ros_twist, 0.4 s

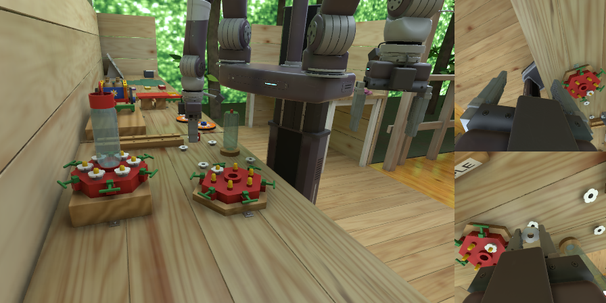R 311 -108 118, 0 -1 -100, -54 -84 1, 36. L 236 424 266, 1 1 -100, 57 -82 0, 94. Base. Camera 819 589 405, -64 -67 -37, -73 68 4

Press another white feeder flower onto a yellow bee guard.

right_twist: {linear: {x: -0.044, y: 0.232, z: 0.001}, angular: {x: -0.01, y: 0.00, z: 1.21}}
right_gripper: {position: 0.026}
left_twist: {linear: {x: 0.000, y: 0.000, z: 0.000}, angular: {x: 0.00, y: 0.00, z: 0.00}}
left_gripper: {position: 0.094}
cmd_vel: {linear: {x: 0.000, y: 0.000}, angular: {z: 0.000}}
